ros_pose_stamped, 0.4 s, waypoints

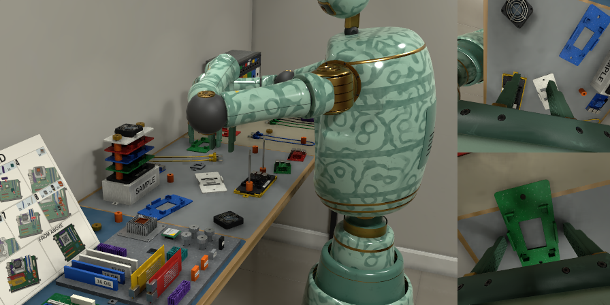R 629 -240 15, 0 1 -100, -100 0 0, 96. L 379 191 172, 1 0 -100, 100 0 1, 45. Base. Camera -210 1570 698, 36 -87 -34, -92 -38 1
right_pose: {position: {x: 0.6287, y: -0.2398, z: 0.0147}, orientation: {x: -0.707, y: 0.707, z: 0.004, w: 0.005}}
right_gripper: {position: 0.0963}
left_pose: {position: {x: 0.3787, y: 0.1905, z: 0.1718}, orientation: {x: 0.707, y: 0.707, z: 0.002, w: 0.001}}
left_gripper: {position: 0.0452}
base: {forward: 0.0000, left: 0.0000, turn_left: 0.000}

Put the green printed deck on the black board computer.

right_pose: {position: {x: 0.6292, y: -0.2402, z: 0.0140}, orientation: {x: -0.707, y: 0.707, z: 0.004, w: 0.005}}
right_gripper: {position: 0.0703}
left_pose: {position: {x: 0.3789, y: 0.1914, z: 0.1713}, orientation: {x: 0.707, y: 0.707, z: 0.005, w: -0.001}}
base: {forward: 0.0000, left: 0.0002, turn_left: 0.000}
